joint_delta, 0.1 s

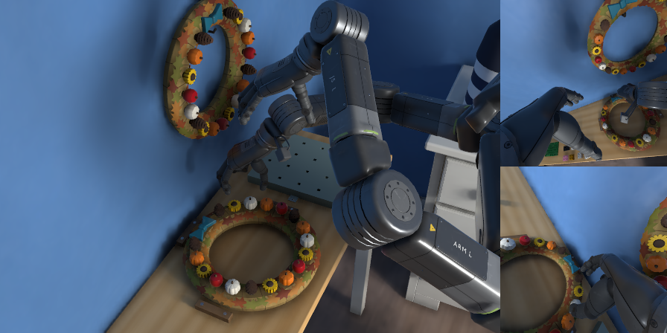R joints 84 34 -62 93 55 -80 37, 611 -133 166, 1 0 -100, 97 26 1, 68, tips 15 5 124, 24 88 125, 6 88 125, -10 40 66, -21 39 60. L joints 137 9 -79 71 88 -102 62, 500 -13 481, 0 0 -100, -100 0 0, 96, tips 15 12 123, 21 -106 124, 4 -106 125, -13 -107 122, -28 -104 102. Torso joints 195. Base. Camera 315 853 1139, 21 -72 -66, -97 -23 -5

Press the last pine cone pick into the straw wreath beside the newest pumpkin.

R483584528588535481499501t500501500i500500500m500500500l500500500 B500500500
